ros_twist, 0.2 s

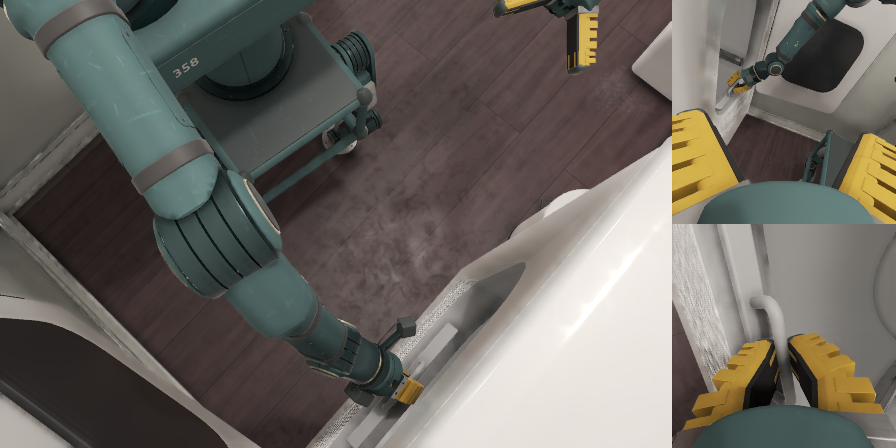R 679 -117 477, 62 30 -73, 73 14 67, 7. L 404 272 766, 28 -94 -19, -93 -32 20, 87. Camera 560 -169 1435, -17 12 -98, 59 80 0

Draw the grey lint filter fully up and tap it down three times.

right_twist: {linear: {x: -0.003, y: -0.002, z: 0.242}, angular: {x: 0.00, y: 0.00, z: 0.00}}
right_gripper: {position: 0.001}
left_twist: {linear: {x: 0.000, y: 0.000, z: 0.000}, angular: {x: 0.00, y: 0.00, z: 0.00}}
left_gripper: {position: 0.087}
